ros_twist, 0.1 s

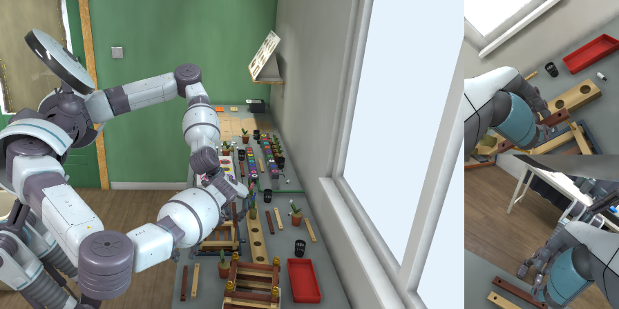R 517 -245 132, 0 0 -100, -100 1 0, 27, tips 21 34 153, 34 81 155, 9 81 154. L 698 -29 141, 1 1 -100, -100 -2 -1, 10, tips 21 -41 153, 34 -71 155, 9 -72 154. Base. Camera 594 -1276 976, 6 90 -42, 100 -5 3

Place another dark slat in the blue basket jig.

right_twist: {linear: {x: 0.000, y: 0.000, z: -0.125}, angular: {x: 0.00, y: 0.00, z: 0.00}}
right_gripper: {position: 0.027}
right_thumb: {thumb_x: 0.000, thumb_y: 0.000, thumb_z: 0.000}
right_index: {index_x: 0.000, index_y: 0.000, index_z: 0.000}
right_middle: {middle_x: 0.000, middle_y: 0.000, middle_z: 0.000}
left_twist: {linear: {x: 0.000, y: 0.000, z: -0.085}, angular: {x: 0.00, y: 0.00, z: 0.00}}
left_gripper: {position: 0.000}
left_thumb: {thumb_x: 0.000, thumb_y: 0.000, thumb_z: 0.000}
left_index: {index_x: 0.000, index_y: 0.000, index_z: 0.000}
left_middle: {middle_x: 0.000, middle_y: 0.000, middle_z: 0.000}
cmd_vel: {linear: {x: 0.000, y: 0.000}, angular: {z: 0.00}}
